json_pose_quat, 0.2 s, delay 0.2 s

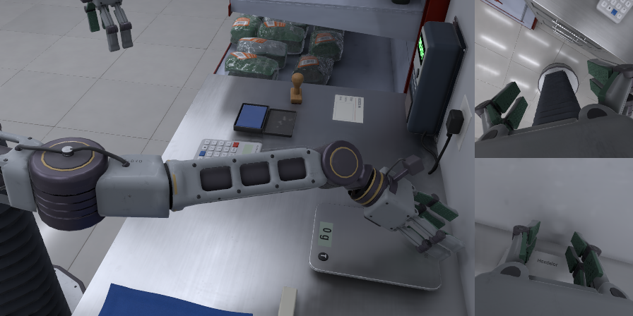R 800 -793 976, 63 -60 -50, -70 -72 -2, 60. L 501 -85 1136, 0 0 -100, 0 -100 0, 112. Camera 211 -1073 1574, 42 67 -62, 84 -54 -1
{"right": {"position": [0.800, -0.793, 0.976], "rotation": [0.181, 0.802, -0.330, 0.464], "gripper": 0.060}, "left": {"position": [0.501, -0.085, 1.136], "rotation": [0.001, -1.000, 0.000, 0.001], "gripper": 0.112}}

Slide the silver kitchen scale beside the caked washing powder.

{"right": {"position": [0.806, -0.799, 0.968], "rotation": [0.186, 0.799, -0.327, 0.469]}}
